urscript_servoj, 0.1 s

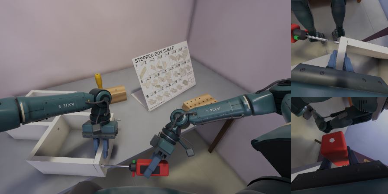R joints 65 59 -104 113 -51 46 149, 270 -105 81, -36 75 -56, -60 28 75, 42. L joints 85 5 -111 73 -67 91 -140, 380 31 93, -47 22 -85, 42 91 0, 18. Torso joints 404. Base. Head -22 42. Camera 107 -32 579, 69 -28 -67, -37 -93 0
servoj([1.1316, 1.0368, -1.8238, 1.9718, -0.8868, 0.8041, 2.6027]) # right
rq_move(158) # right
servoj([1.4787, 0.0847, -1.9446, 1.2687, -1.1765, 1.5969, -2.4436]) # left
rq_move(214) # left
set_torso([0.404])
set_base([0.000, 0.000, 0.0000])
set_head([-0.3823, 0.7330])

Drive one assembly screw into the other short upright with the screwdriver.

servoj([1.1328, 1.0160, -1.8224, 1.9607, -0.8738, 0.8068, 2.6215]) # right
rq_move(181) # right
servoj([1.4735, 0.0859, -1.9360, 1.2694, -1.1629, 1.5837, -2.4280]) # left
rq_move(255) # left
set_base([0.000, 0.000, -0.0003])
